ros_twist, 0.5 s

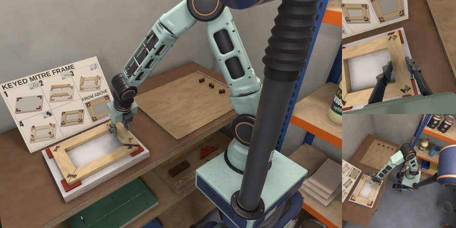R 473 241 88, 42 -1 -91, 0 -100 1, 44. Base. Camera -281 518 732, 65 -46 -60, -60 -80 -4

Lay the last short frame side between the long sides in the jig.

twist: {linear: {x: -0.002, y: 0.005, z: -0.004}, angular: {x: 0.01, y: 0.00, z: 0.00}}
gripper: {position: 0.035}
cmd_vel: {linear: {x: 0.000, y: 0.000}, angular: {z: 0.000}}
